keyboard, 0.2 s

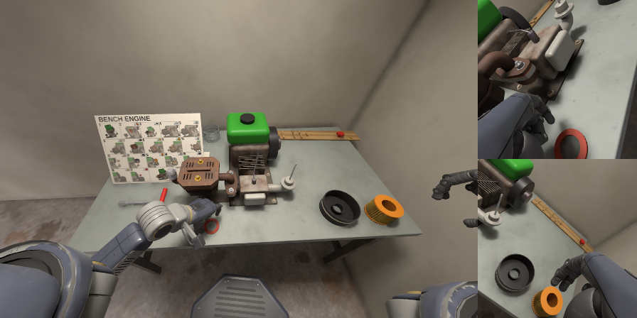R 453 311 152, 1 100 0, -9 0 100, 44, tips 15 17 124, 23 76 125, 6 76 125, -10 40 66, -22 39 60. L -104 575 223, 5 100 -4, -60 0 -80, 38, tips 15 -10 114, 15 -83 115, 6 -44 74, -10 -40 66, -22 -39 60. Base. Head 5 47. Camera 612, 0 73 68, 100 0 0

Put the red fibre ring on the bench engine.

L> a1 f1 w1
